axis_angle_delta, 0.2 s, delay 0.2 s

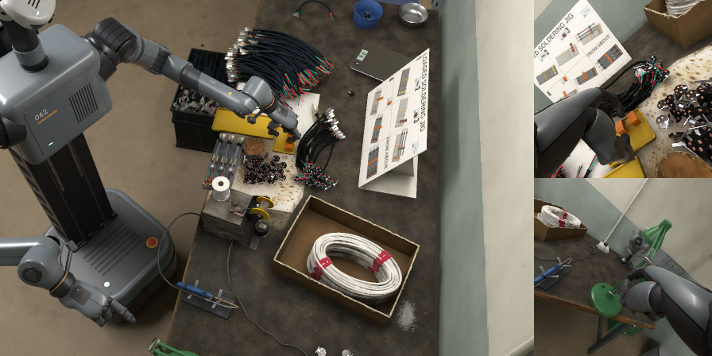R 528 -266 955, 26 5 -96, 94 20 26, 0, tips 35 77 94, 30 110 120, 6 40 64, -13 37 60. L 434 548 796, -1 1 -100, -87 -50 1, 16, tips 17 -23 108, 26 -69 109, 6 -43 75, -13 -40 67. Base. Camera 1079 -409 2322, -32 44 -84, 76 64 4

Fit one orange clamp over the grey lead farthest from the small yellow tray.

right position: 0.0 0.0 0.0; thumb: 0.0 0.0 0.0; index: 0.0 0.0 -0.1; middle: 0.0 0.0 0.0; ring: 0.0 0.0 0.0
left position: 0.8 3.1 0.0; rotation: -0.03 -0.01 1.00 12.0; gripper: 1.7; thumb: 0.0 0.0 0.0; index: 0.0 0.0 0.0; middle: 0.0 0.0 0.0; ring: 0.0 0.0 -0.1
